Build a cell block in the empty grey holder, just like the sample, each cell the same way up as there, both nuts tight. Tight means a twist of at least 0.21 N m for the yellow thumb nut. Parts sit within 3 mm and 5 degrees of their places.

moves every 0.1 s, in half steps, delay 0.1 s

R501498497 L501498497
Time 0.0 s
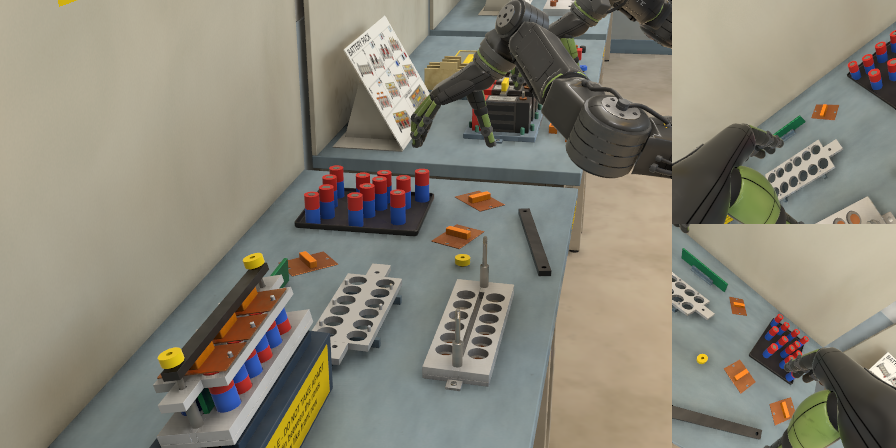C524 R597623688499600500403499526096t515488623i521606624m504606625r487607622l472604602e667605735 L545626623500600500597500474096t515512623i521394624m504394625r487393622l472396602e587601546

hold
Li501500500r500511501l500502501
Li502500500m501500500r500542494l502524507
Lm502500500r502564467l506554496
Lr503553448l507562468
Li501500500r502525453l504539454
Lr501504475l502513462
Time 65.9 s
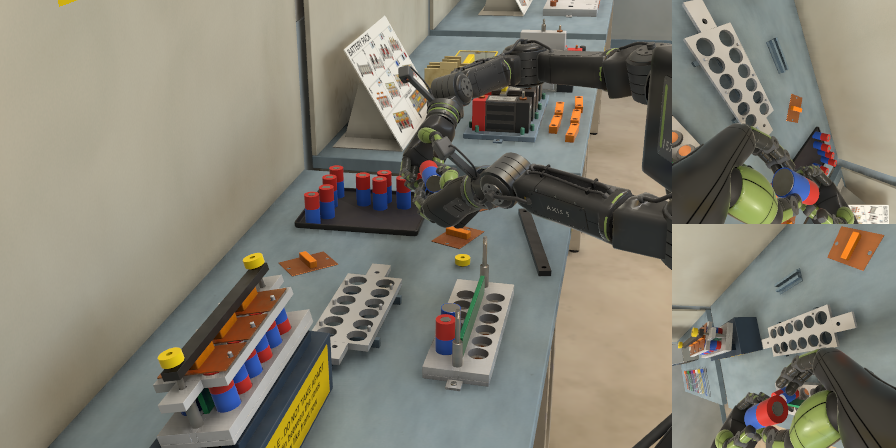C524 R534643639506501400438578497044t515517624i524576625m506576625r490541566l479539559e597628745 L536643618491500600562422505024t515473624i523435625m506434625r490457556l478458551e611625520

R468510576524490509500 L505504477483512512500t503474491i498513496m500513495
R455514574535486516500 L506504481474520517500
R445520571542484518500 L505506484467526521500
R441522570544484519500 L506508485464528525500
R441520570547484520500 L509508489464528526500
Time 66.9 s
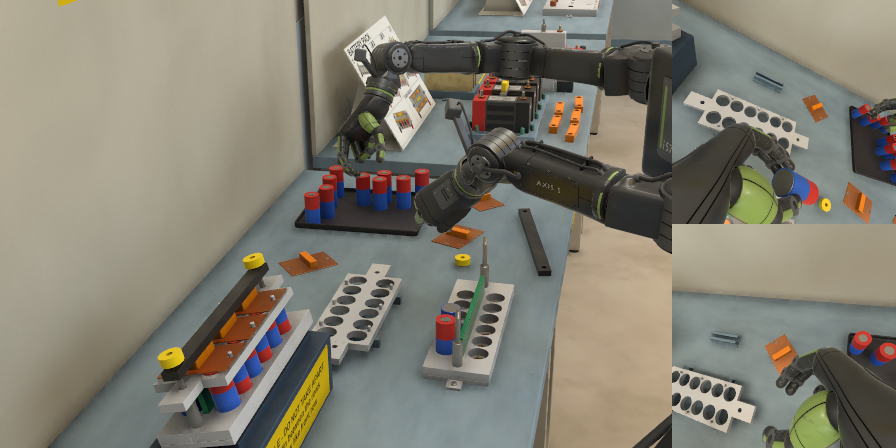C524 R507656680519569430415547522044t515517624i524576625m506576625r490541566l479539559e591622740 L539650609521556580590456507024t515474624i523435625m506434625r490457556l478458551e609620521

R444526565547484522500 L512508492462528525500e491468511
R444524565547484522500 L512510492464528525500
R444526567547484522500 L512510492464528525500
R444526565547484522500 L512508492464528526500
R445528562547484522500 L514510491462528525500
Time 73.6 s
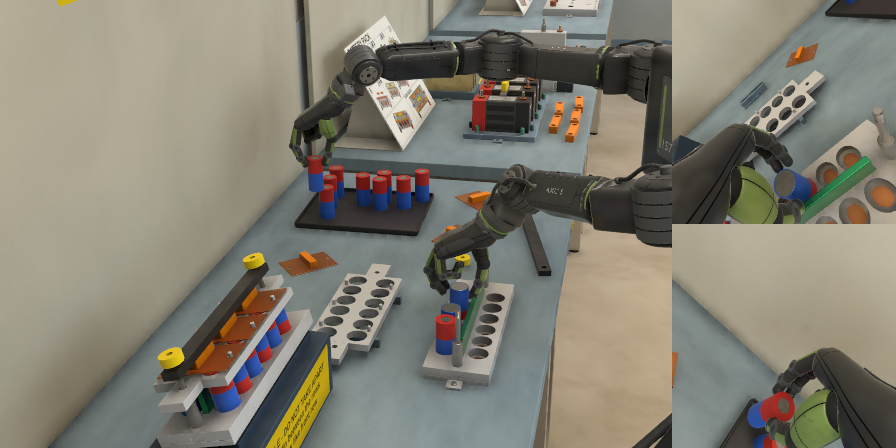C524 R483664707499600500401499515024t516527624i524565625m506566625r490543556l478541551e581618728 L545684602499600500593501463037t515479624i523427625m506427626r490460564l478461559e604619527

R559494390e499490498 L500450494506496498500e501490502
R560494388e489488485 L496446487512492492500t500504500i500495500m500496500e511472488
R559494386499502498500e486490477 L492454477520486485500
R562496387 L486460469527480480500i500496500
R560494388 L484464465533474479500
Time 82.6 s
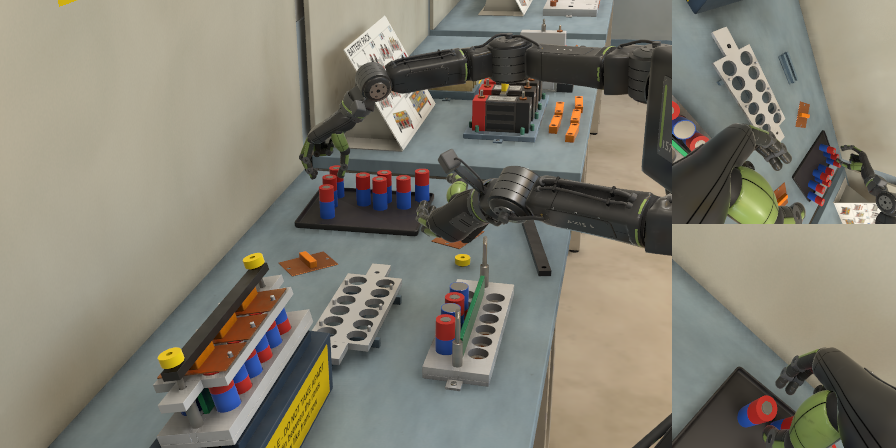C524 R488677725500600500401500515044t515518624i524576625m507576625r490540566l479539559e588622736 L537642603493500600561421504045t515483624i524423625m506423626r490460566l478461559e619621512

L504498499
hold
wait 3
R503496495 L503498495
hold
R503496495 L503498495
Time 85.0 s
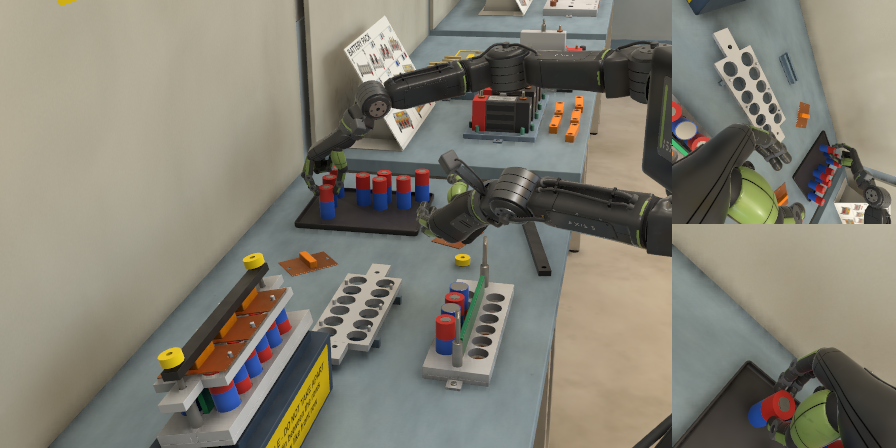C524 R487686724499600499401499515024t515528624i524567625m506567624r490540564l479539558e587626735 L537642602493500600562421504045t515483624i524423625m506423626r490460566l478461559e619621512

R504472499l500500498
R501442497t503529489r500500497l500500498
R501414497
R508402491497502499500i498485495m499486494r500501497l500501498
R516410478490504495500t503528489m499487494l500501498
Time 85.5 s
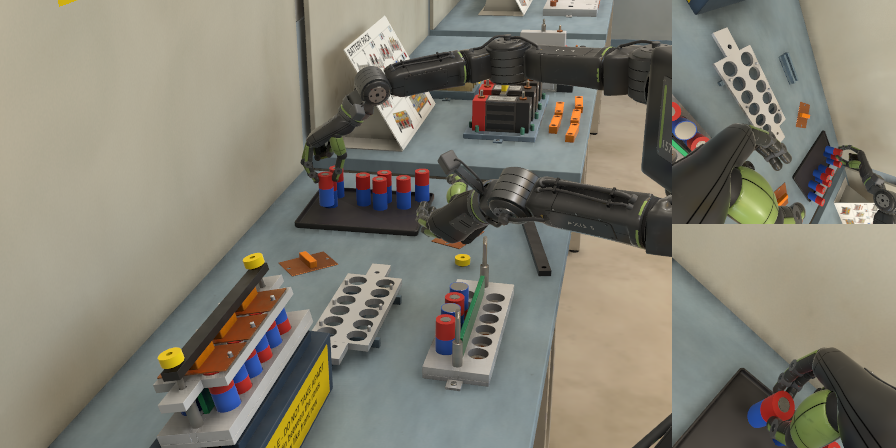C524 R487676724499600500401499515024t515528624i524566625m506567625r490540560l479539554e587622736 L537643602493500600561421504045t515483624i524423625m506423626r490460566l478461559e619622512

R527430455478508490500
R539452432465512484500t503527490m500487495r500501498l500501498e503482501
R546466417458514482500e501488504
R550474410456516481500e504496505
R552476409455516479500r499502499e504502505
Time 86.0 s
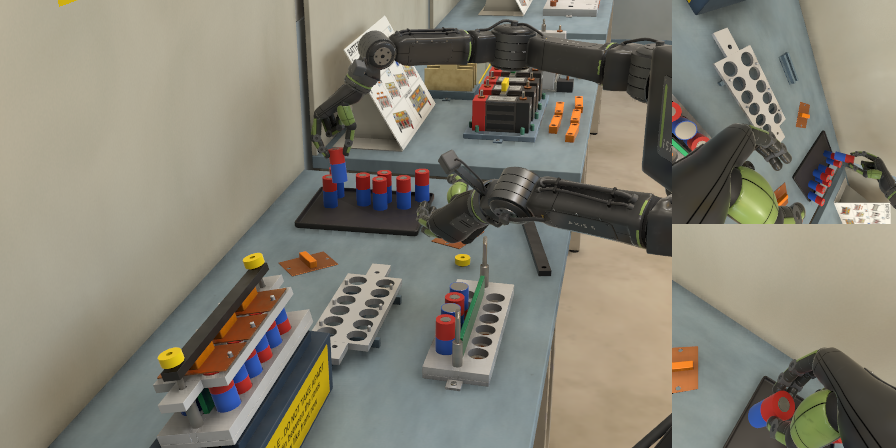C524 R495660709508597476403514522024t515528624i524566625m506567625r490541557l478541551e589616738 L537642602493500600562421504045t515483624i524423625m506423626r490460566l478461559e619621512

R554478408455516477500e506508506
R554476408453518480500t503526491l500501500e509504510
R554480408453518480500i497486496
R553480407453516480500
R553480407453516480500m500488495
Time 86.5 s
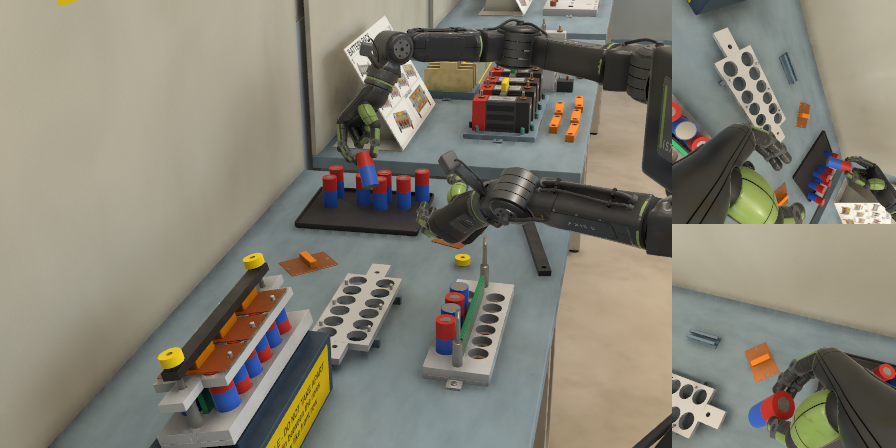C524 R509653684518576437412541525024t515528624i524566625m506567625r490543556l478542551e592617741 L537643602493500600561421504045t515483624i523423625m506423626r490460566l478461559e619622512

R555480406453518478500
R555480406451518478500
R555482406451516480500
R557482403453516480500e506512504
R555482406455516479500 L503498508
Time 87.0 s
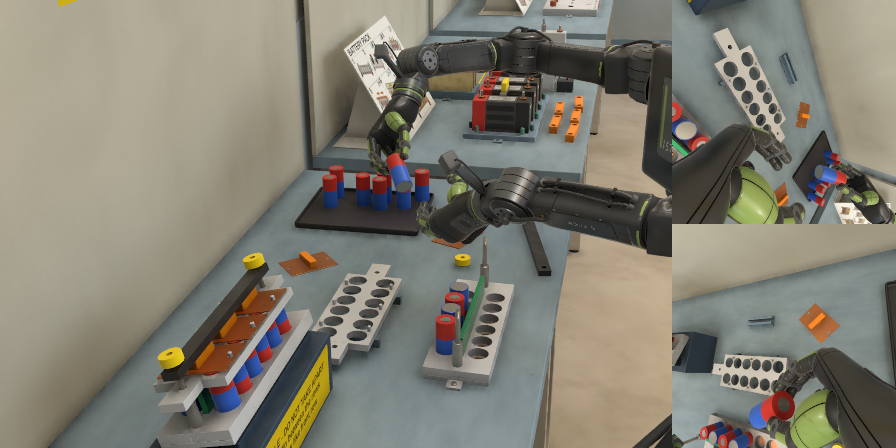C524 R523647657517538409425565514024t515528624i524566625m507567625r490543556l478542551e596622744 L537642602493500600562421504045t515483624i524423625m506423626r490460566l478461559e619622512

R552482409456516481500 L502498518
R545486426463514485500 L501498527
R532490450473510490500 L499498530
R518494473485506494500 L501498523
R509496489
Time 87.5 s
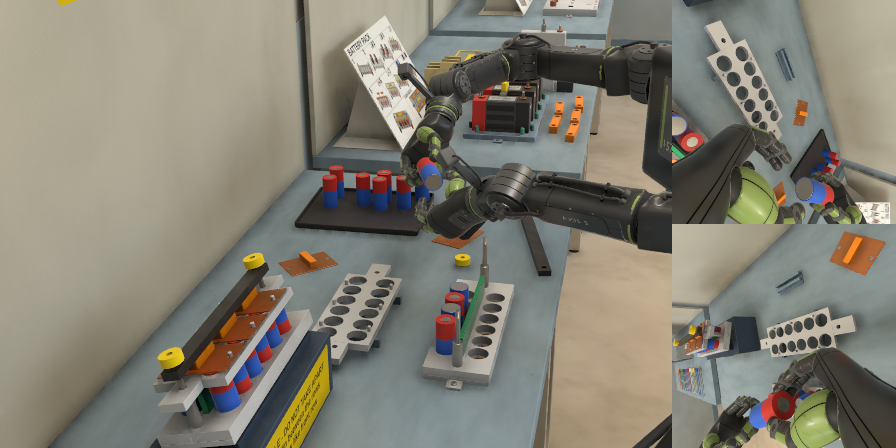C524 R535642636507503400437578497024t515528624i524566625m507567625r490543556l478542551e596625744 L537642607493500600562421504045t515483624i524423625m506423626r490460566l478461559e617621514

hold
R501496497498498501500
R502498499
R502498499500500500500
hold
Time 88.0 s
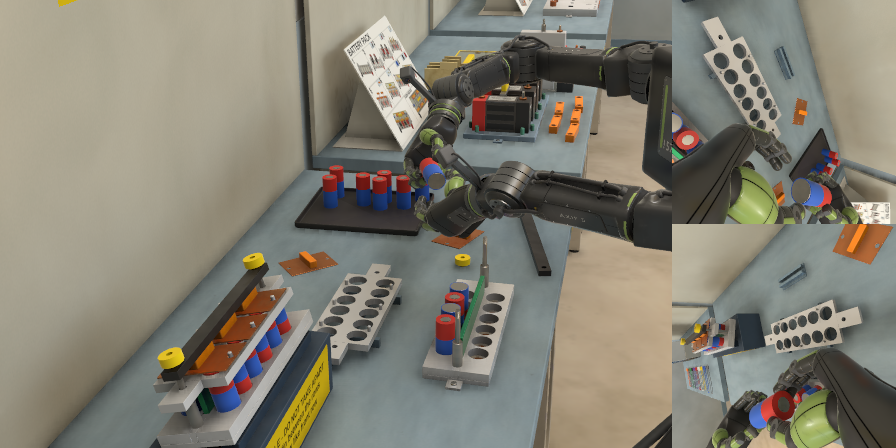C524 R535642635507499400438578495024t515528624i524566625m507567625r490543556l478542551e596625744 L537643608493500600562421504045t515483624i524423625m506423626r490460566l478461559e616620515

hold
R504498499
hold
hold
R503500501
hold
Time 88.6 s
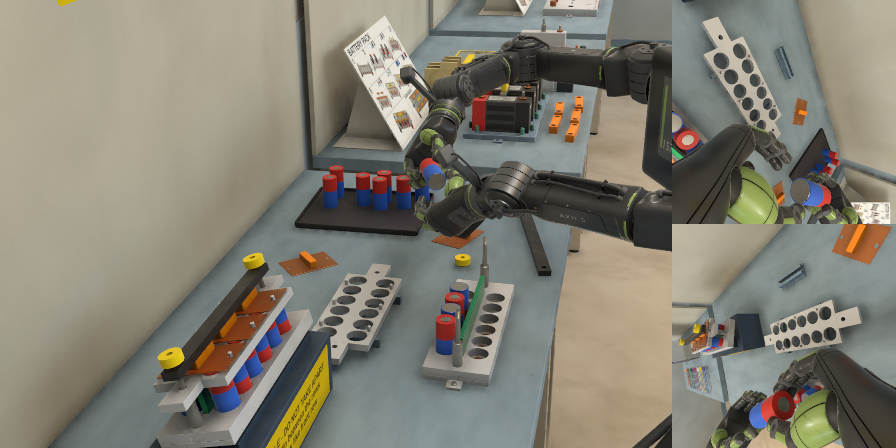C524 R536642635507500400438578496024t515528624i524566625m507567625r490543556l478542551e596625744 L537643608493500600562421504045t515483624i524423625m506423626r490460566l478461559e616620515

hold
hold
L504498505
L504498513501498502500
L506498525503494501500
L506500536504494501500
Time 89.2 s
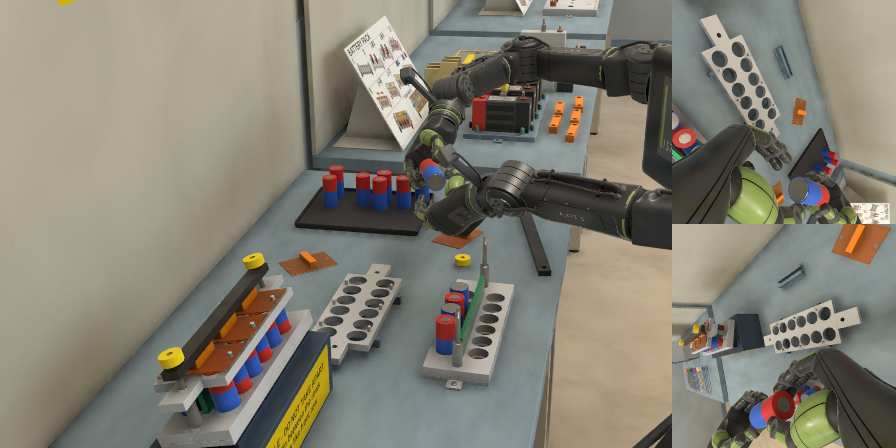C524 R535642635507500400438578496024t515528624i524566625m507567625r490543556l478542551e596625744 L537643610492499600562422504045t515483624i524423625m506423626r490460566l478461559e616620515

L504500539
L501500535500498500500t500493500i500506500m500507500
L500496525t500487500i500512500m500513500
L501496516i500512500m500513500
Lt500490500i500510500m500506499
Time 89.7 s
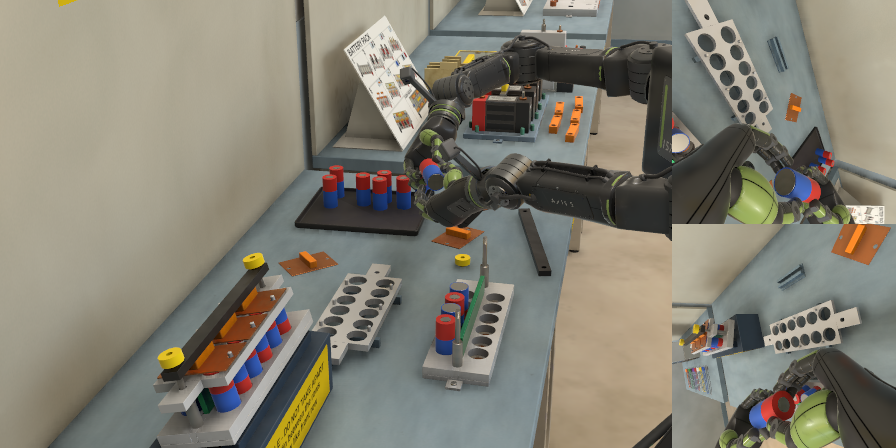C524 R535642635507500400438578496024t515528624i524566625m507567625r490543556l478542551e596625744 L537643619489498599562421505029t515475624i524431626m506431626r490460566l478461559e611616519

Lt501500500i500501500
Lt501488496i499505498m500507497r500500499l501500499
Lt503476492i498510496m499513495r500500497l501500497
L503498501t503469488i498514495m499515493
Rt502519494i499489497m499491497 Li498515495m499516493r500500497
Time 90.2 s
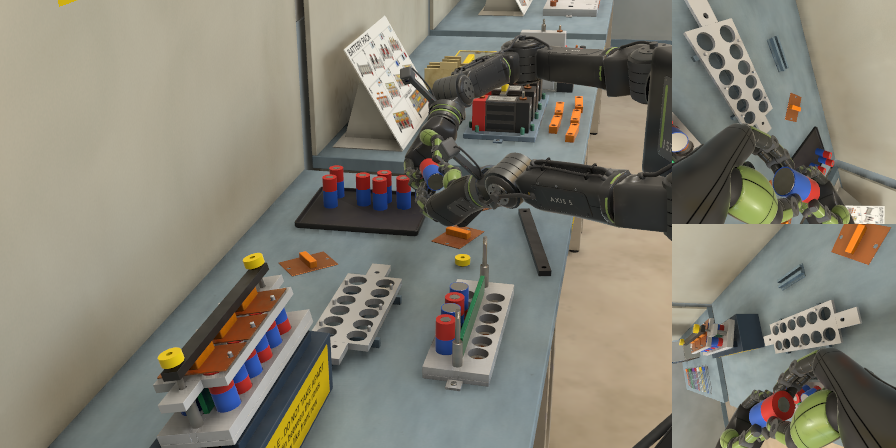C524 R535642635507500400438578496024t515528624i524566625m507567625r490543556l478542551e596625744 L537643619489498599562422505024t515473624i523434625m506434625r490460564l479461558e611616520

Rt500507498i500496499m500497499 Lt503469488i498515495m500516493r500500497l501500498
Rt500499500i500501500m500501500 Ll501499498
Rt500497500i499503500m501503500 Lr500500497l501499498
Rt500495500i499505500m500505500 Lt503470489m499516494r500500497l500500498
Rt500490500i499509500m500510500r500498504l501498503
Rt500492500i500508500m500510500r500499504l501497504 Lt503472490i498514496m499515494r500499497l500500498
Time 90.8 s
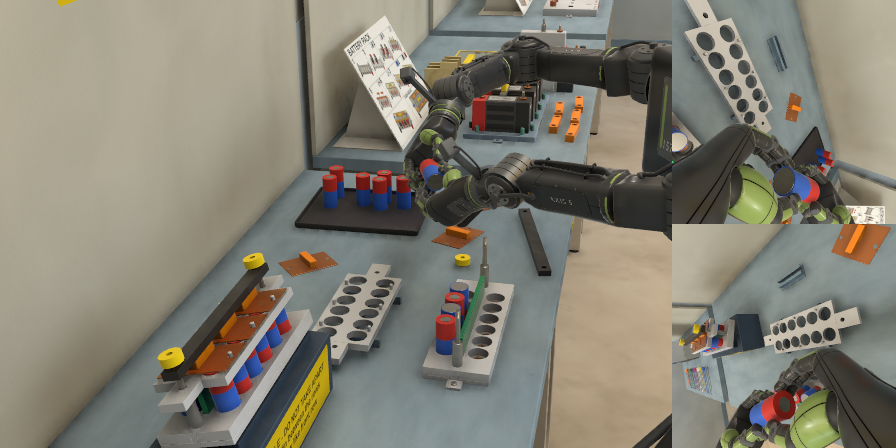C524 R535642635507500400438578495032t515524624i523570626m507571625r490543556l478542551e596625744 L537643620489498599562422505023t515473624i524434625m506434625r490460559l479460554e611616520

Rt500495500i500504499m500503500r500498507l500499504
Rr500500504l500499502 Lt503474490i498513496l500499498
Ri500499500r500500504l500500502 Lt503474491m500514495r499499499
Rr500500502 Lt503475491r499499499l500499499
Rr500500502l500500502 Ll500499499
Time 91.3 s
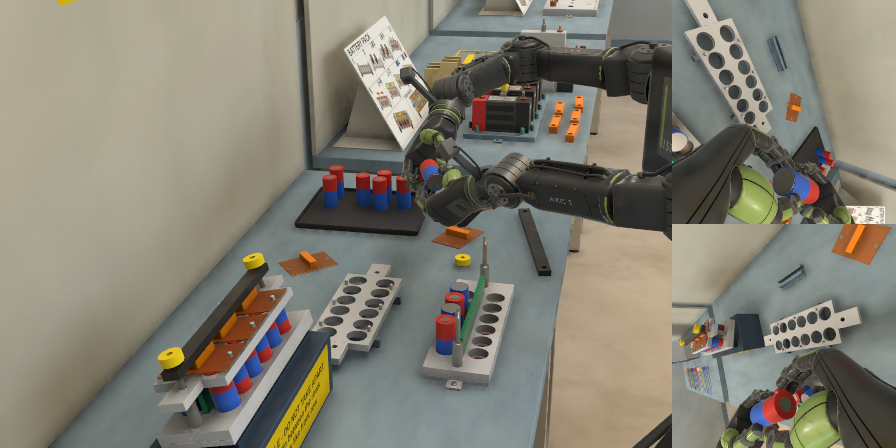C524 R535642635507500400438578495044t515517624i523576625m506576625r490541563l478540556e596625744 L537643620489498599562422505024t515473624i523434625m506434625r490459557l479459551e611616520

R503498501r500500502 Li499513496r500498499
R502498512l501500502 L504496494
R501498527r500499501 L504498488
R501500554505498503500r500499501 L507500483499502503500t502476492i498512497
R500502578513496506500l500500501 L508500479494506506500
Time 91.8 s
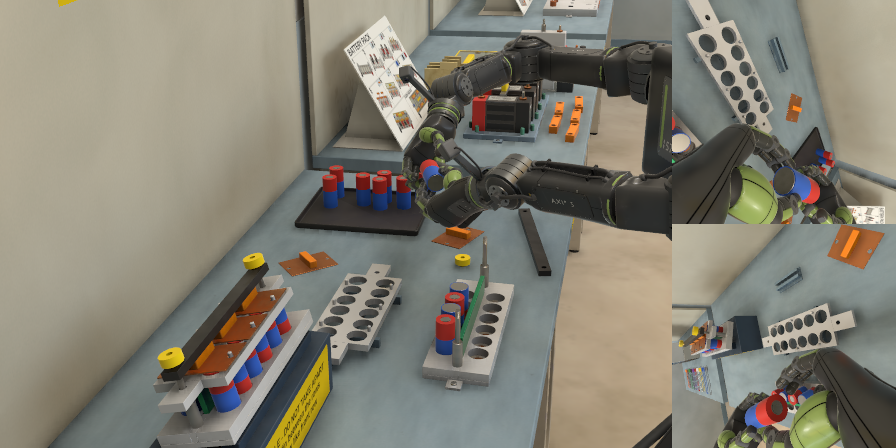C524 R535643639507500400438578496044t515517624i523576625m506576625r490541566l479540558e598626745 L537643618489498599562422505024t515473624i525434625m507434626r490457556l478459551e611616519

R503508592525492511500 L508502485483512512500
R505516597535486516500l500499501 L509504495472520518500
R506518601542484518500 L511506501465526522500t502477492m499513495
R506522601544484519500 L511508503464528525500t502478493i498511496
R508522601547482520500 L510508505463528527500e485474518
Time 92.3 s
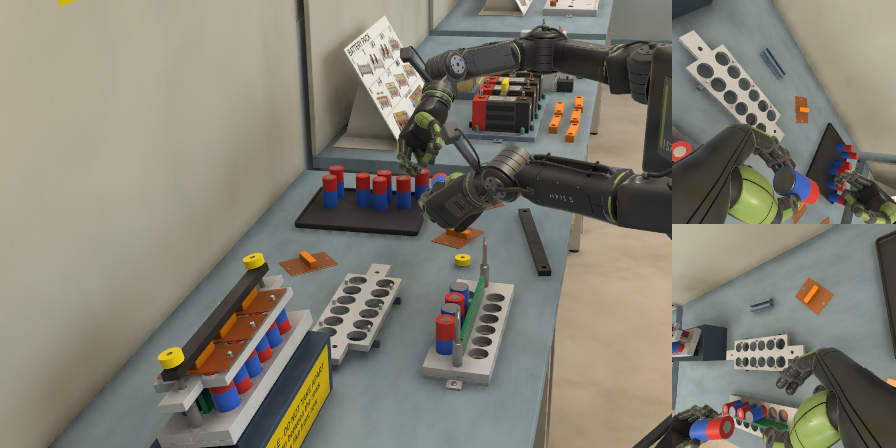C524 R536648666515530406428569511044t515517624i523576625m506576625r490540566l478539560e609623753 L539646616505520598574433510024t515473624i524434626m507434626r490457556l478459551e612616519

R508522601547482520500e528486516 L512508504463528527500
R507520599547482520500e528484516 L515508506462528525500t503477492
R509522598547482520500 L513506506462528525500t503475492i498512497m499514495
R509524598547484520500 L513510506462528525500t503474491i498513496
R509524598547484520500 L513508506462528525500m499515494
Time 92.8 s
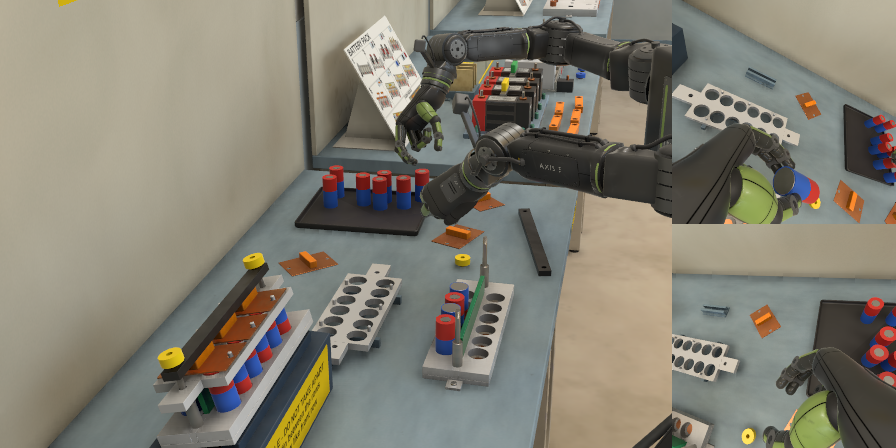C524 R537655691519566427416549522044t515517624i523576625m506576625r490540566l478539560e618620757 L542650617519552583589454509024t515473624i524434625m506434626r490457556l478459551e608609524

R510524596547484520500 L515508508462528525500
R510526596547484520500 L517508507462528525500m500514494
R510526596547482520500 L517510507462528525500
R512526595547482520500 L515510508462528525500
R512528593544484519500 L516510510464528525500
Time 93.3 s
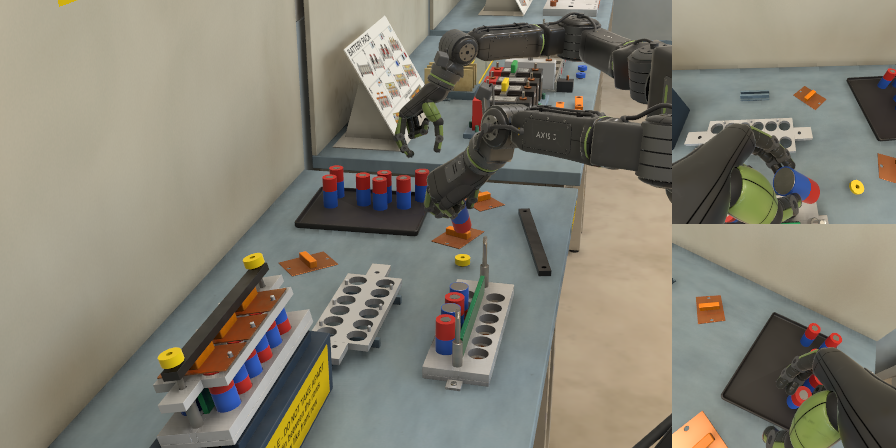C524 R539665723511595469404518523044t515517624i523576625m506576625r490540566l478539560e628619761 L546655618520585549598480494024t515473624i524434625m507434626r490457556l478459551e605601530

R510530587542486518500 L517510507464528525500
R509538566534488514500 L518512509462528525500
R507544542523492511500 L518512509462528525500e489468537
R505538522511496507500 L517518507465526522500e489472537
R504526505 L515526506471522520500e487486532
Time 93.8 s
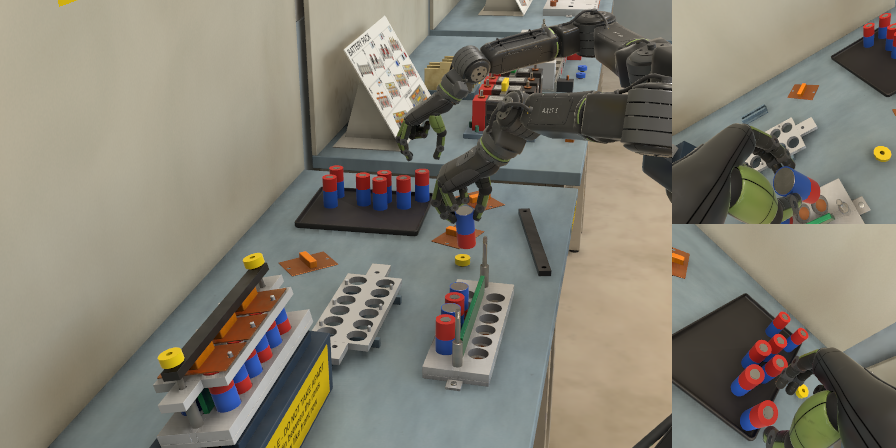C524 R541676742500600499401500515044t515517624i523576625m506576625r490540566l478539560e637617763 L549659620507599513596497472024t515473624i524434625m507434626r490457556l478459551e602594538

R502512499 L509542503481514513500e485506524
L506556500491508505500e484524514
L503564497e484536508
L504560499e484536509
R503496497 L504548499501500502500
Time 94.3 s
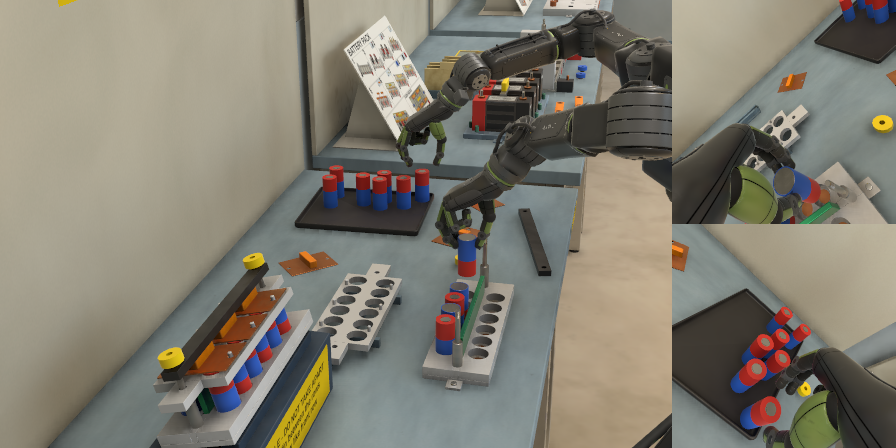C524 R541679743499600500401499515044t515517624i523576625m506576625r490540566l478539560e638617763 L550673620500600500593500463024t515473624i524434625m507434626r490457556l478459551e598596543

L502530499
L504512499
hold
hold
hold
L501498497
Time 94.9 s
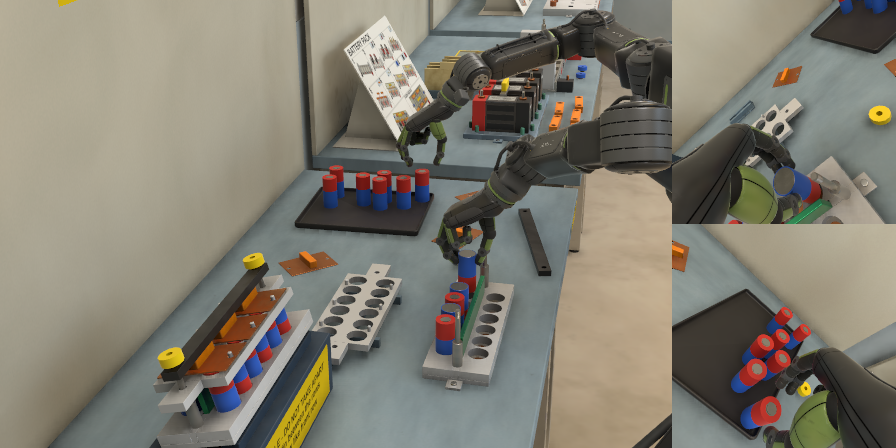C524 R541678743499600500401499515044t515517624i523576625m506576625r490540566l478539560e638617763 L550679620499600500593501463024t515473624i524434625m507434626r490457556l478459551e596601544

hold
R501496497 L501498497
L501496497
hold
R502496499
hold
R502498499
R501504497 L502500499
R501512497502500499500 L501502497
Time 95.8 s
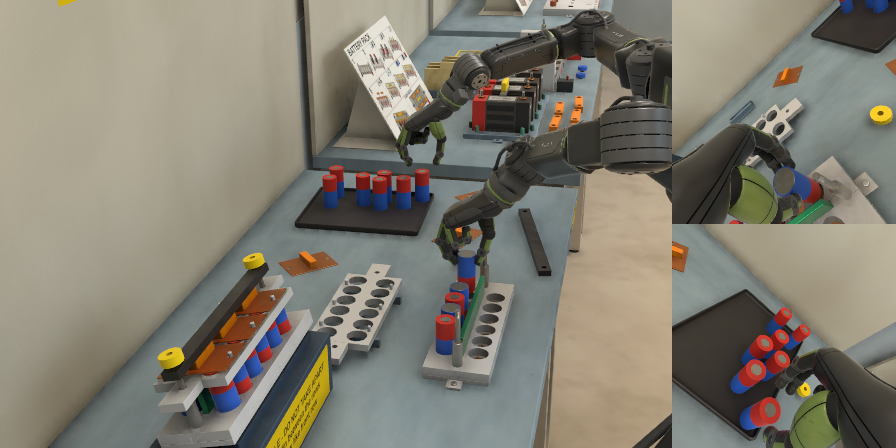C524 R540678743499600500401499515044t515517624i523576625m506576625r490540566l478539560e637617763 L550679620499600500593501463024t515473624i524434625m507434626r490457556l478459551e596601544

R502524499 L503504497
R502532499t500505500i500494500m500495500 L503506497
R504528499t500512500i500488500m500489500 L504508499
R504518499i500488500m500489500 L502508499
R502506499t500510500i500494500m500490500 L504510499
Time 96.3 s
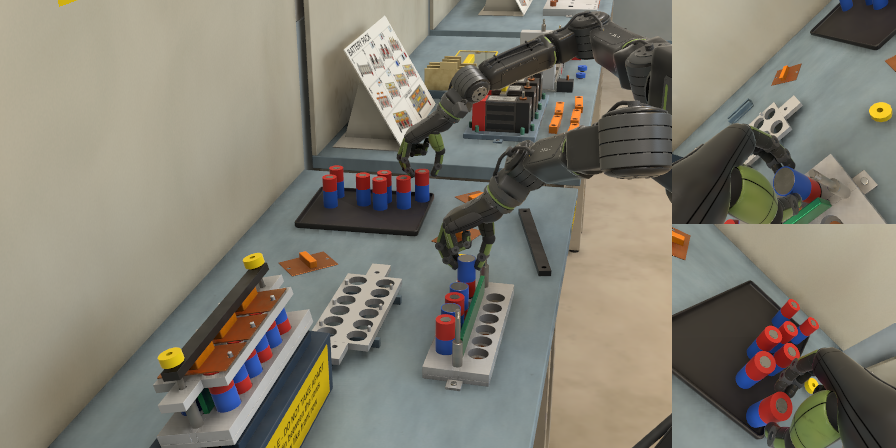C524 R540686743499600500401499515030t515524624i523568626m507569625r490540566l478539560e636617762 L550682620499600500593501463024t515473624i524434625m507434626r490457556l478459551e596603544

Rt500499500i500498499m499500500 L504514499
Rt501511497i499493498m500496498r500500499l501501499 L502514499
Rt503523492i498488496m499491495r500500497l501500497 L502510499
Rt504532488i498484495m500486494
R504496499t503530489r500500497l501500497
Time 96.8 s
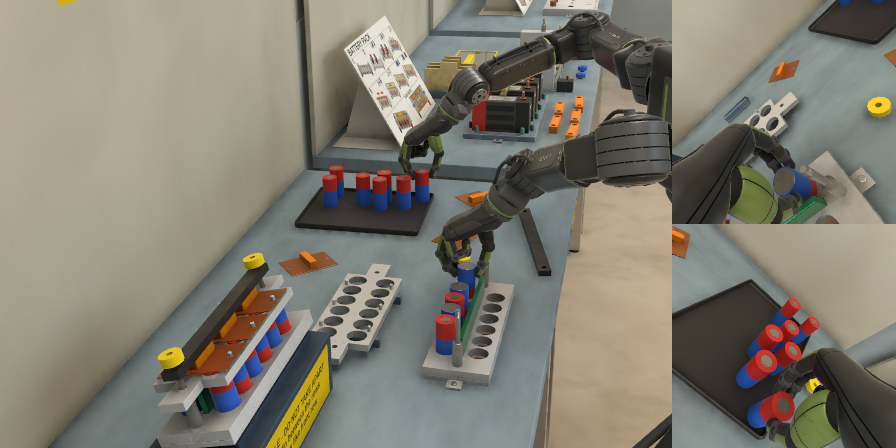C524 R540686743499600500401499515024t515527624i523566625m506566625r490540564l479539558e635618762 L550685620499600500593501463024t515473624i524434625m507434626r490457556l478459551e595606544

R503486497t503530489i498482494m500485494r500500497l501500497 Lt503475491m499513495
R501472497
R501446497r500500497l500500498
R501426497t503529489i497484495m499486495r500500497l500500498
R503418497t503528490m499487495l500500498
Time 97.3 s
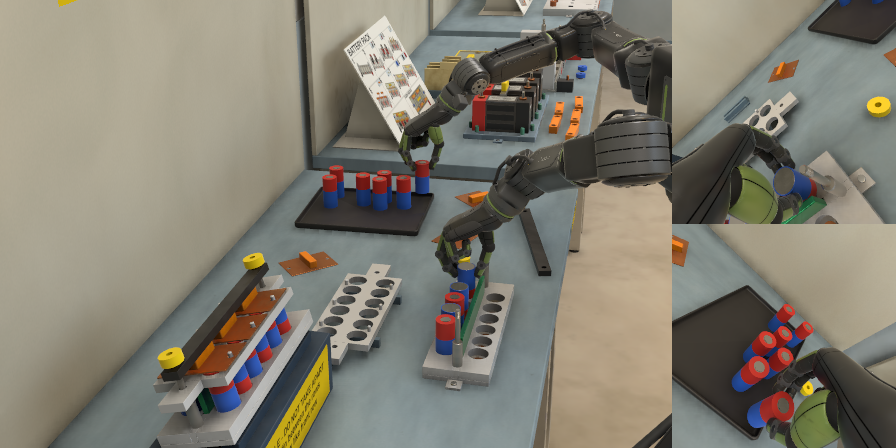C524 R540681743499600500401499515024t515527624i525565625m507566625r490540561l479539554e637617762 L550685620499600500593501463024t516473624i524434625m507434626r490457556l478459551e595606544

R503422497t503527490i497485495m499488495r500501497l500501498
R502440499t503526491m499488495e501504502
R502462499t503525491i498486495e499508503
R501480497t503524492m499489496r500501499l500501499
Ri498486496
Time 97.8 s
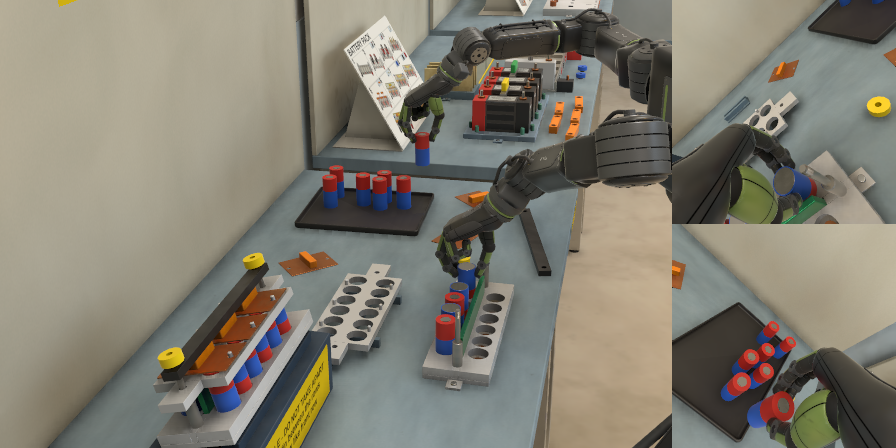C524 R541664743499600500401499515024t515527624i524565625m506566625r490541557l479540552e638617763 L550685620499600500593501463024t516473624i524434625m507434626r490457556l478459551e595606544

Rr500501499l500501499
Rr499501499
Rr499502499l500501500
hold
Rt503523493
L504496499
hold
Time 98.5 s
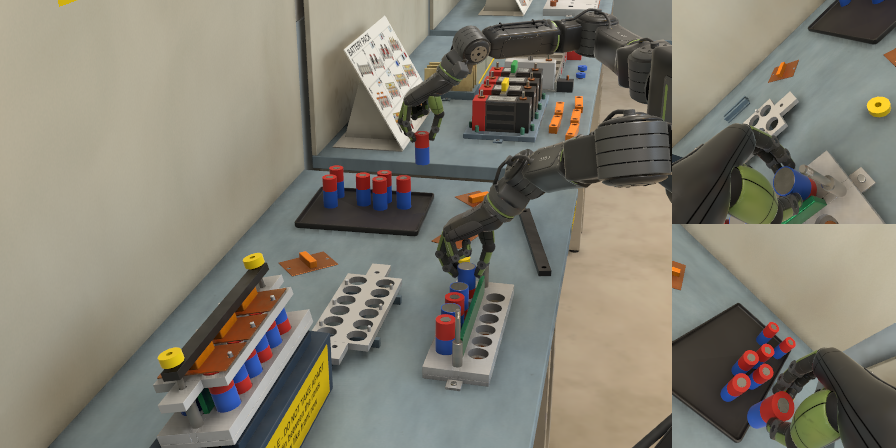C524 R540664743499600500401499515024t515527624i524565626m506566625r490543556l478542551e638617763 L550685620499600500593501463024t516473624i524434625m507434626r490457556l478459551e595606544

hold
hold
Rt503523493i498488496m500491496 Lt501487497i498507498m500507498
Lt499500500i500501500m500501500
Lt500502500i500498500m500498500
Rt503524492i498487496m500490496 Lt500504500i501496500m500496500
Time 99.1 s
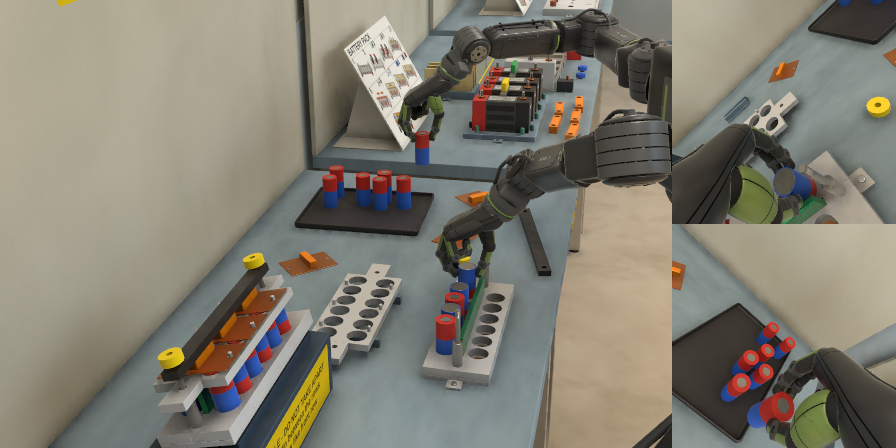C524 R540664743499600500401499515024t515526624i524565626m506565625r490543556l478542551e638617763 L550685620499600500593501463026t515475624i524434625m507434626r490457556l478459551e595606544

Lt500505500i500493500m500493500r500501502l500501501
Lm500494499r500503503l501502505
Lt500502500i499497500m500497499r500502506l500501504
Lr500501504l500501503
Ll500501505
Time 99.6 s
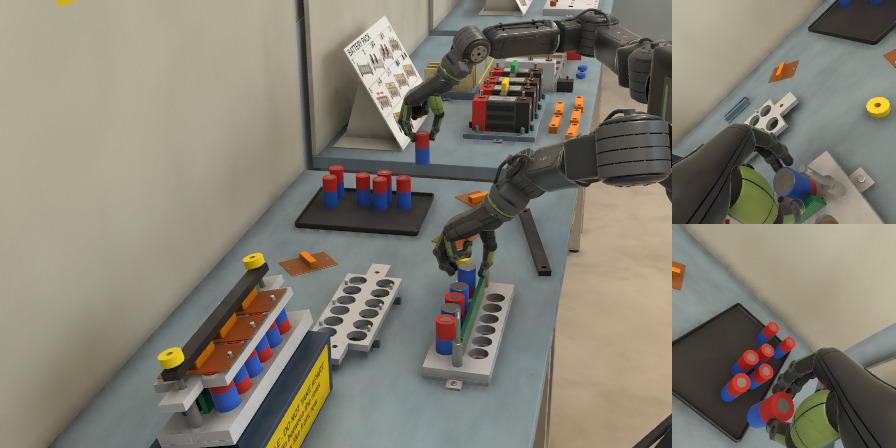C524 R540664743499600500401499515024t515526624i524565626m507565625r490543556l478542551e638617763 L550685620499600500593501463038t515479624i524427625m507427625r490460560l478460555e595606544

Lr500500502l501501504
Lr500500502l501500504
L502496499r500500502
Rt504525492i497486495 L502490499r500500502
L503480497r500500502
